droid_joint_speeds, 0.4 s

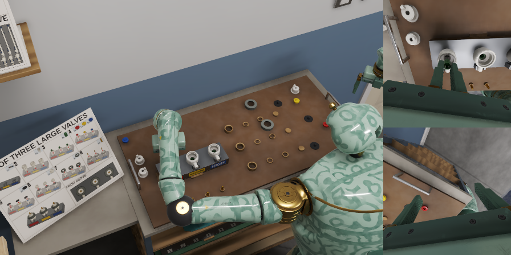R joints 146 75 -111 116 -118 126 -138, 445 -374 147, 0 0 -100, -71 -70 -1, 110. L joints 105 77 -70 96 143 -137 56, 488 478 120, 1 0 -100, -26 -96 0, 15. Torso joints 176. Base. Camera -325 751 1348, 58 -25 -78, -40 -92 1

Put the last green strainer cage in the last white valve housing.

[0.00, 0.00, 0.00, 0.00, 0.00, 0.00, 0.00, 0.00, -0.11, 0.03, 0.02, 0.03, -0.13, 0.15, -0.11, 0.88, 0.000, 0.000, 0.000, 0.000]
